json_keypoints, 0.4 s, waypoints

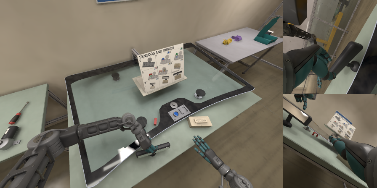R 343 -387 883, 44 27 -86, 73 45 51, 29, tips 56 104 75, 27 144 97, 4 152 105, -17 145 97. L 341 -46 1003, 7 -57 -82, 91 37 -19, 44, tips 15 -18 124, 21 -76 125, 4 -77 125, -12 -77 122. Base. Camera 234 6 1654, 60 5 -80, 8 -100 0
{"right": {"points": [290.5, -418.8, 985.7, 324.8, -397.5, 870.1, 360.7, -375.6, 895.2], "thumb": [55.8, 103.8, 74.6], "index": [26.6, 143.9, 96.6], "middle": [4.1, 151.6, 104.6], "ring": [-17.3, 144.6, 97.2]}, "left": {"points": [333.1, 22.7, 1101.3, 370.2, -34.4, 997.5, 312.1, -58.2, 1009.4], "thumb": [15.3, -17.7, 124.2], "index": [20.9, -76.4, 125.2], "middle": [4.1, -76.6, 125.2], "ring": [-12.4, -77.2, 121.8]}, "base": [0.0, 0.0, 0.000]}

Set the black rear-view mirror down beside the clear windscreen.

{"right": {"points": [290.7, -418.8, 985.8, 324.9, -397.4, 870.1, 361.0, -375.4, 895.3], "thumb": [56.3, 104.2, 74.2], "index": [26.6, 143.1, 97.4], "middle": [4.2, 153.5, 102.1]}, "left": {"points": [316.2, 14.9, 1095.2, 349.5, -45.6, 992.0, 290.3, -66.3, 1004.9], "thumb": [15.4, -17.2, 124.3], "index": [20.9, -76.1, 125.4], "middle": [4.1, -76.5, 125.2], "ring": [-12.4, -77.1, 121.7]}, "base": [-0.2, 0.1, 0.000]}
